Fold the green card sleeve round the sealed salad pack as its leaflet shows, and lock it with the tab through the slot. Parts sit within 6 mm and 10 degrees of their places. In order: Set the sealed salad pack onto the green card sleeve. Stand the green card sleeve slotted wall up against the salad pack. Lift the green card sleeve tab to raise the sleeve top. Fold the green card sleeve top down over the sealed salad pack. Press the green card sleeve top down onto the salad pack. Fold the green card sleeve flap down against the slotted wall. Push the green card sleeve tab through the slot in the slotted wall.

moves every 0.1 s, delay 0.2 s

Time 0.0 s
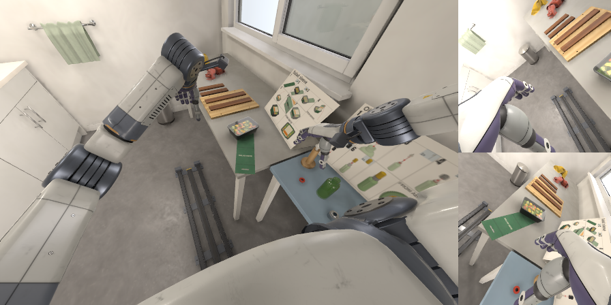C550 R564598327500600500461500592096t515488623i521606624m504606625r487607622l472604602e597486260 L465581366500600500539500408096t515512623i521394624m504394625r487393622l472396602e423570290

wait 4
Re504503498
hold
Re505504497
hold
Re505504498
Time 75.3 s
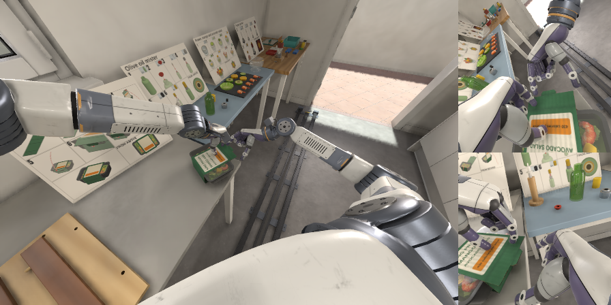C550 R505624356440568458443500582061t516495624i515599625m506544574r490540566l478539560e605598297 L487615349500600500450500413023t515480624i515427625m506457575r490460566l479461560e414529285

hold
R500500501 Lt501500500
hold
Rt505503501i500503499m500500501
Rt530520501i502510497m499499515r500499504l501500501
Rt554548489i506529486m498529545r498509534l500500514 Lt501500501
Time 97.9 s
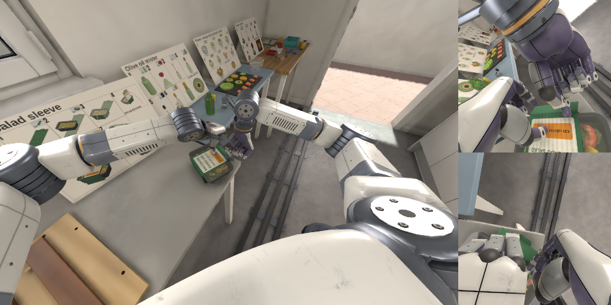C550 R496616338444573461559568543000t521544580i518546624m506544574r490540566l478539559e585583323 L487613348503600506451507413024t515480625i516427626m507457574r490460566l479461559e401562283

R501504501
hold
Ri497515504
Ri497516504
hold
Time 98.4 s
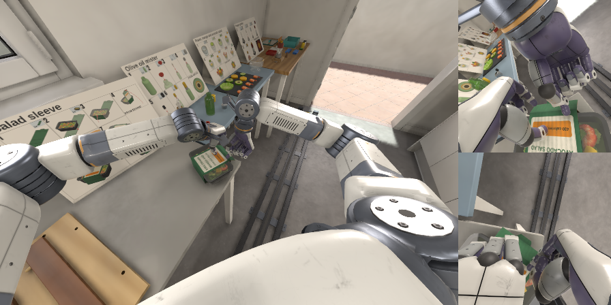C550 R497616338444573461559568543000t521544580i518545624m506544574r490540566l478539559e586583323 L487613348503600506451507413024t515480625i516427626m507457574r490460566l479461559e401562283

Ri497517504
hold
L500501502
Ri496520505
Ri496521505
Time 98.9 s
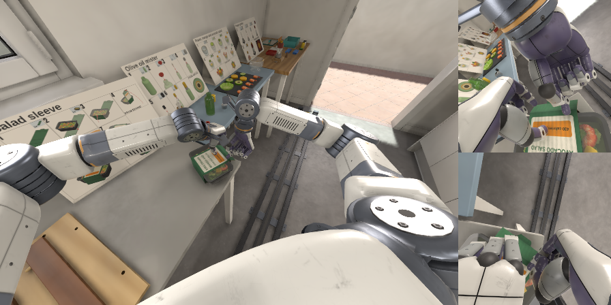C550 R497616338444573461559568543000t521544580i517547623m506544574r490540566l478539559e586583323 L487613348503600506451507413024t515480625i516427626m507457574r490460566l479461559e401562283

Ri497516504
Ri497519504
Ri497519504
Ri496520505
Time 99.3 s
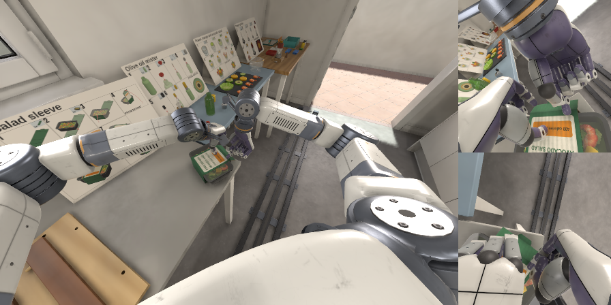C550 R497616339444573461559568543000t521544580i517547624m506544574r490540566l478539559e586583323 L487614349503600506451507413024t515480625i516427626m507457574r490460566l479461559e401562283

Ri497515504
R501504501i497513504
R502505501i498512503
R502504501i498511503
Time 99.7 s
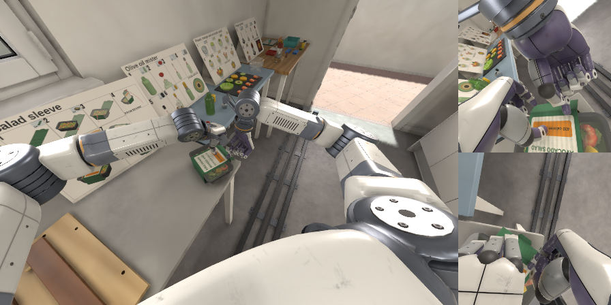C550 R497616339444573461559568543000t521544580i517548624m506544574r490540566l478539559e586583323 L487614349503600506451507413024t515480625i516427626m507457574r490460566l479461559e401562283

Ri497514504 L500501501
R501503501i498510503 L500502501499500500500
Ri498509503 L500504501
Ri498511503 L501505501498500501500
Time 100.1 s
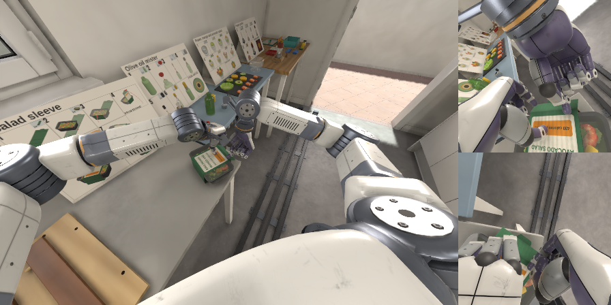C550 R497616339444573461559568543000t521544580i517547623m506544574r490540566l478539559e586583322 L487614349503600506451507413024t515480625i516427626m507457574r490460566l479461559e401562283

L501504501498500502500
Ri499506502 L500504501498500502500
Ri499504502 L500504501498500501500
L500505501
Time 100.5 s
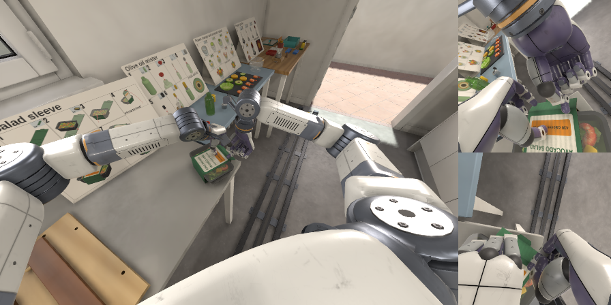C550 R497617339444573461559568543000t521544580i518546623m506544574r490540566l478539559e586583322 L487615349502600504451504413023t515480625i516427626m507457574r490460566l479461559e402562283

Ri499506502
Ri499504501
hold
Ri499504502
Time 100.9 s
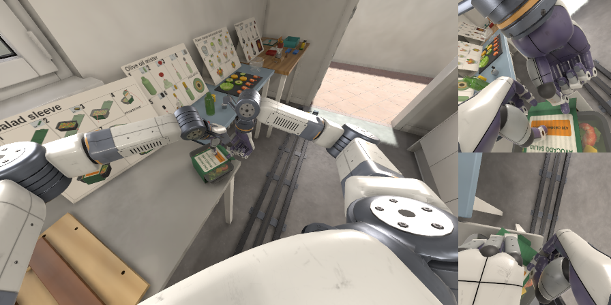C550 R498617339444573461560568543000t521544580i518545623m506544574r490540566l478539559e586583322 L487615349501600502450502413024t515480624i516427626m507457574r490460566l479461559e403562284

Ri500500501 Lt501499500
R500500500i500502501
R500497500i500499500
R501494502i500498499
R504491504i500499500
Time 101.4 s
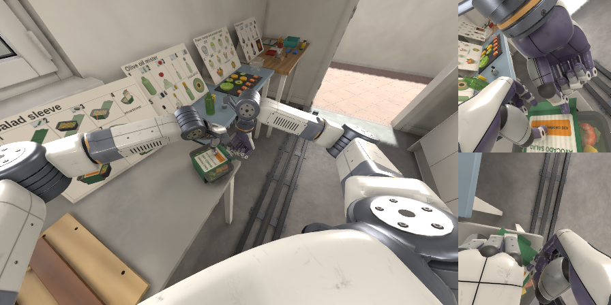C550 R498617339444573461560568542000t521544580i518544623m506544574r490540566l478539559e586583322 L487615349501600502450502413024t515480624i516427626m507457574r490460566l479461559e403562284

R510492508i499503501
R517494512i499504502
R521497517
R522500520
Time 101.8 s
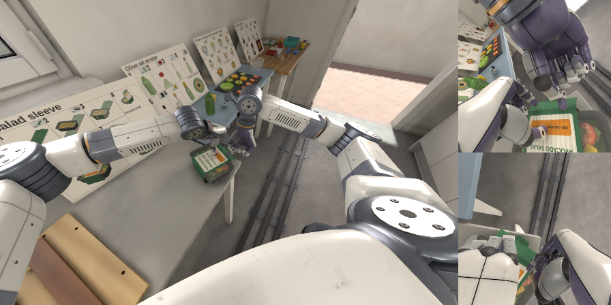C550 R499614340444573461560568542000t521544580i518545623m506544574r490540566l478539559e587582322 L487615349501600502450502413023t515480624i516427626m507457574r490460566l479461559e404562284

R518505522
R510511523
R503514522
R498515520
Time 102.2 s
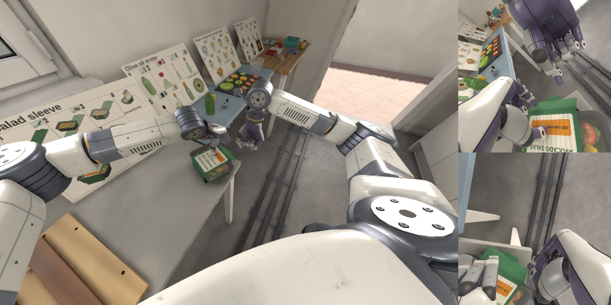C550 R507614347444573461560568542000t521544580i517548624m506544574r490540566l478539559e592579320 L487615349501600502450502413023t515480624i516427626m507457574r490460566l479461559e403562284

R497512515
hold
hold
hold
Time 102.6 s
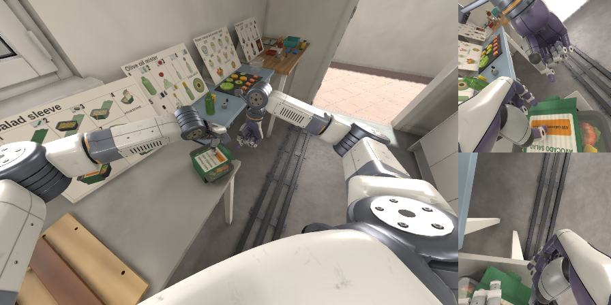C550 R508619355444573460560568542000t521544580i517548624m506544574r490540566l478539559e590581321 L487615349501600502450502413023t515480624i516427626m507457574r490460566l479461559e403562284

R498503499 L500505501498500501500
R495507497 L500506501497500502500
R493510495 L500506502495500503500
R492511495 L500507502495500503500e509496505
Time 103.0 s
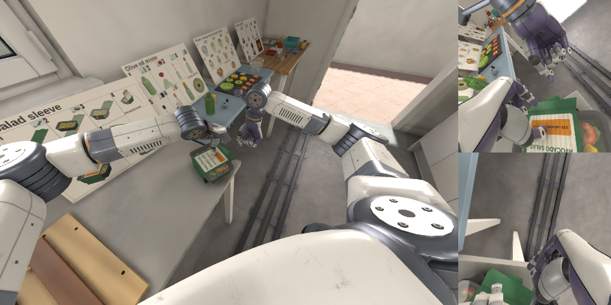C550 R507619355444573461560568542000t521544580i517548624m506544574r490540566l478539559e589581321 L487615349501600501450501413023t515480624i516427626m507457574r490460566l479461559e404562284

R492510495 L500507502494500503500e511495506
R492509495 L500508502494499504500
R492508495499500501500 L500508502494499504500
R492507495 L500508502494499503500
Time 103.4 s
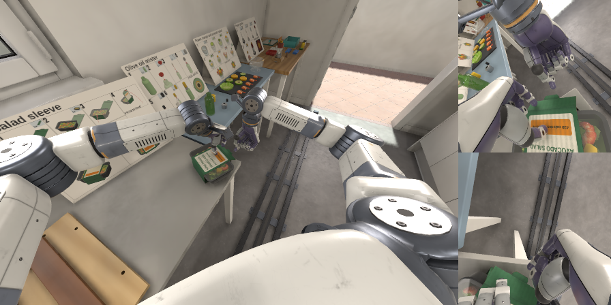C550 R504623353444573461560568542000t521544580i517548624m506544574r490540566l478539559e588583321 L487616349497600493451493413023t516480624i516427626m507457574r490460566l479461559e407560286

R494506496 L499508502494497503500
R496504497 L499508502494495503500i499500499
R498503499 L498508501494493503500
R499501500 L498508502495492503500
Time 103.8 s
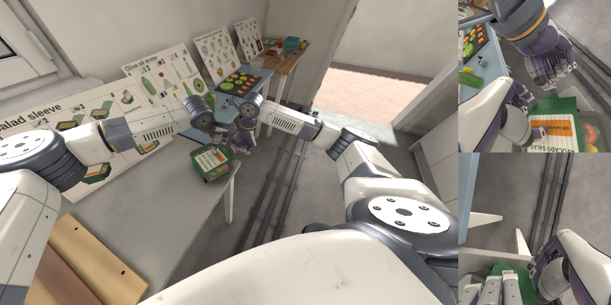C550 R501626351444572460559569542000t521544580i517547624m506544574r490540566l478539559e586585321 L488617350492598484453482413024t515481624i516427626m507457574r490460566l479461559e412559288

L498508502495492503500t501497501i500499500e510507503
L497508502495492503500e509513502
L498508501495493502500t502495500
L498507501496494501500
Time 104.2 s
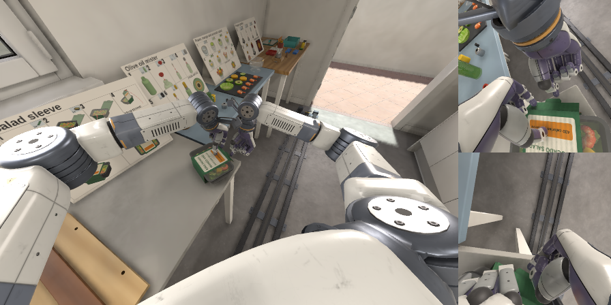C550 R501626350444572460559569542000t521544580i517547624m506544574r490540566l478539559e586586321 L487618350490596476463474411026t514483625i515426625m507457574r490460566l479461559e417559290

Lt503493499
Li499501500
Lt503492499
Lt504492499
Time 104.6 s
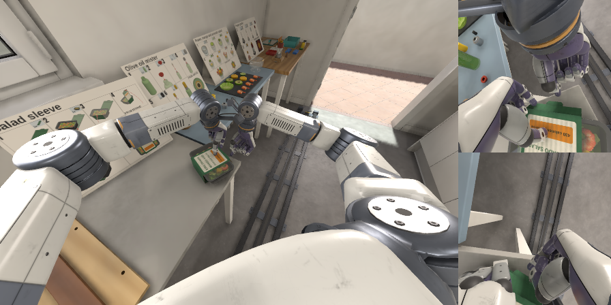C550 R501626350444572460559569542000t521544580i517547624m506544574r490540566l478539559e586586321 L487618350490595469470467410027t513483625i515426625m507457574r490460566l479461559e420561291

hold
Lt505491499
hold
Li500502500
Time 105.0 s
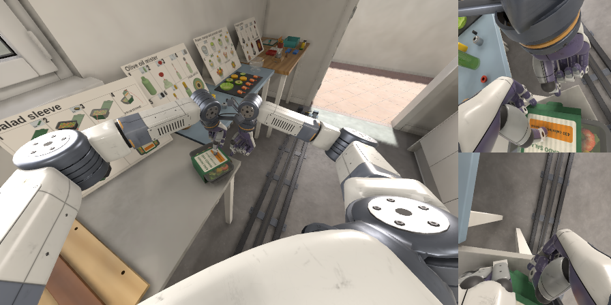C550 R501626350444572460559569542000t521544580i517547624m506544574r490540566l478539559e586586321 L487618350490595469470467410026t514482625i515425625m507457574r490460566l479461559e420561291

Lt504491499
Li500503500
R498500499 L499506500501498500500t504491499
R495499498 L498506500501497500500t505490499
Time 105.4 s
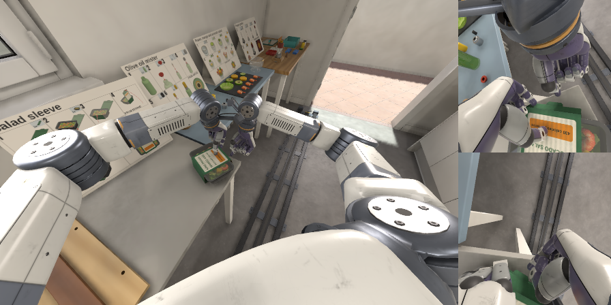C550 R501626350444572460559569542000t521544580i517547624m506544574r490540566l478539559e586586321 L487618350490595469470467410026t514482624i515425625m507457574r490460566l479461559e420561291

R493499497 L498506500501496500500i500503500
R493500496 L498507500500496500500
R494502496 Li500504500
R495503497
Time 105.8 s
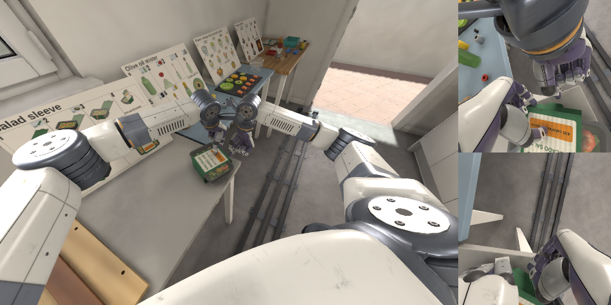C550 R499626350444572460559569542000t521544580i517547624m506544574r490540566l478539559e585586322 L486618350491595469472468410025t514481624i515425626m507457574r490460566l479461559e420561291

R496503498 Lt506489498i500503499
R496503498 L499506500501499500500t506489499
R496502498
R496502498
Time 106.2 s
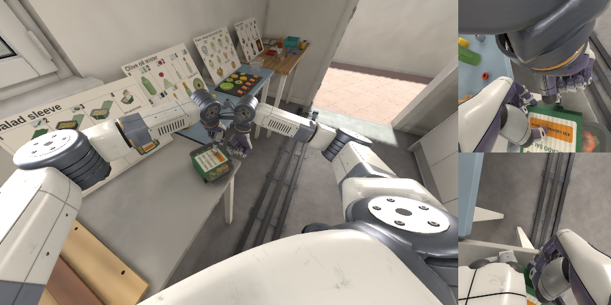C550 R497626348444572460559569542000t521544580i517547624m506544574r490540566l478539559e584587322 L486618350491594468474467409025t514481624i515426626m507457574r490460566l479461559e420561291

R497501499
R497501499 Li499503499
R500500501i500501500 Lt506489498
R504500504 Li499502500
